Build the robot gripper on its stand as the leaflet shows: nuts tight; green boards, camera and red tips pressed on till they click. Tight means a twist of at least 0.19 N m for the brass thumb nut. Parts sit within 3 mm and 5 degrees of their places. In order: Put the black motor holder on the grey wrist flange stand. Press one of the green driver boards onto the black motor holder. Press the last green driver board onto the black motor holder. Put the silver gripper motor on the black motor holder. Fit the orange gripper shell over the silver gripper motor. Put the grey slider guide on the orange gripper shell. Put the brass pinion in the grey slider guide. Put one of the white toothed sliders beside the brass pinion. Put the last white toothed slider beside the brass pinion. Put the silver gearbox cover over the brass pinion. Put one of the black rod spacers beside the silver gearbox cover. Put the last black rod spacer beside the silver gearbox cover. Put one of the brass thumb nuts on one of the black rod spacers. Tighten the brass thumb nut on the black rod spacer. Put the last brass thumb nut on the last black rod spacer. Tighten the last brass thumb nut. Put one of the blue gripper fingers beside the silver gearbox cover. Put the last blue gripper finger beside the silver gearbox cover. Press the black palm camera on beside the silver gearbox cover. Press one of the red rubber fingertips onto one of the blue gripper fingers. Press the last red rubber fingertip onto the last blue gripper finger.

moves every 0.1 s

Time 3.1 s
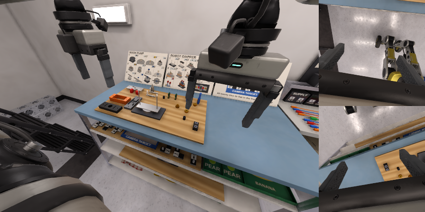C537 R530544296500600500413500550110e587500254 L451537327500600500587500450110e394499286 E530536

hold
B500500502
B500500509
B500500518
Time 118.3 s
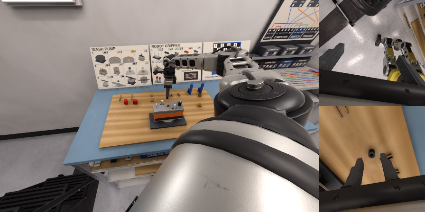C545 R512615392500600500512500599036e560542342 L393534197500600500563500578110e425496134 E449545

R500516499
R499518499
R499514500
R500510500
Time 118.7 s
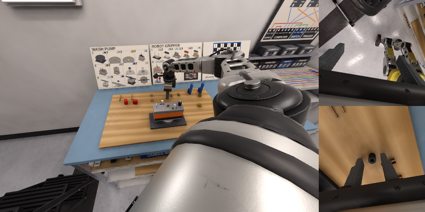C545 R512622392500600500512500599036e559544342 L393534197500600500563500578110e425496134 E449545

R500507500e499498500
hold
hold
hold
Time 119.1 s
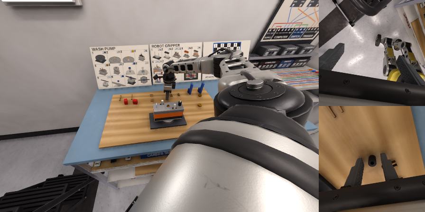C545 R512623392500600500512500599036e558543343 L393534197500600500563500578110e425496134 E449545

R501500500500500500464
hold
R500500500
hold
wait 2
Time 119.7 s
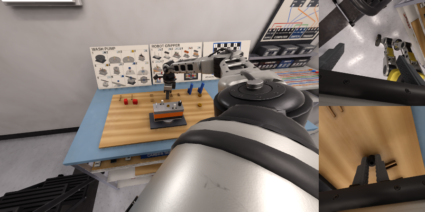C545 R512623392500600500512500599015e558543343 L393534197500600500563500578110e425496134 E449545

R500492500
R499483498500499500500
R495472487500494500500
R490464475500488500500
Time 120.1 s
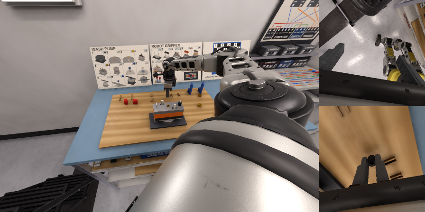C545 R511616389500600500508500600015e561541342 L393534197500600500563500578110e425496134 E449545

R488462466500484500500
R486465461499482500500
R485467459499482500500
R485468459499481500500
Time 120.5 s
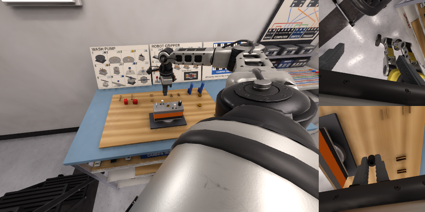C545 R505601373500600501482499598015e568536339 L393534197500600500563500578110e425496134 E449545

R485468459500481500500
R485469458499481499500
R484473456499480499500
R483479455499479500500
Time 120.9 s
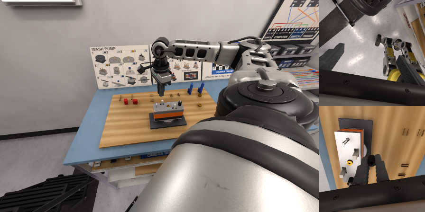C545 R499587355500600501454499589015e569535338 L393534197500600500563500578110e425496134 E449545

R486488462499483500500
R491496473499488500500
R495499486499493500500
hold
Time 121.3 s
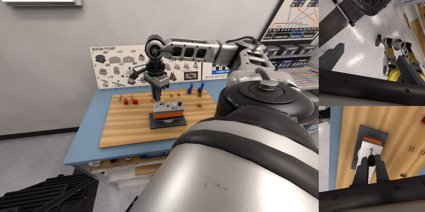C545 R495584342500600500438500578015e566535340 L393534197500600500563500578110e425496134 E449545

hold
hold
R500504500
R500508501500501500500
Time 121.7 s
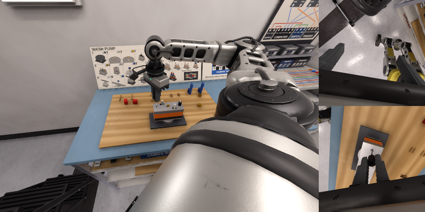C545 R494585342500600500438500578015e566535340 L393534197500600500563500578110e425496134 E449545

R500509501
R500508500
R500507500
R500506500
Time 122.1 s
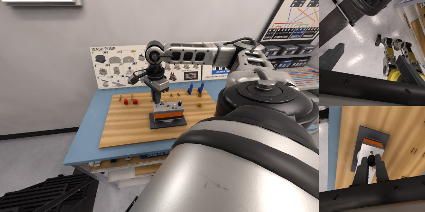C545 R494589343500600500438500579015e566536340 L393534197500600500563500578110e425496134 E449545

R500504500
hold
hold
hold
R500511500
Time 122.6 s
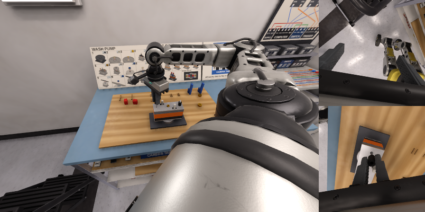C545 R494589343500600500438500579015e566536340 L393534197500600500563500578110e425496134 E449545

R500521500
R500518500
R500509500
R500503500
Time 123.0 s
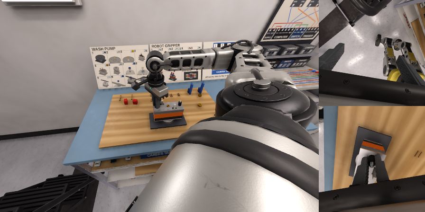C545 R494596342500600500438500579015e566537340 L393534197500600500563500578110e425496134 E449545

hold
hold
R500501500500500500510
hold
hold
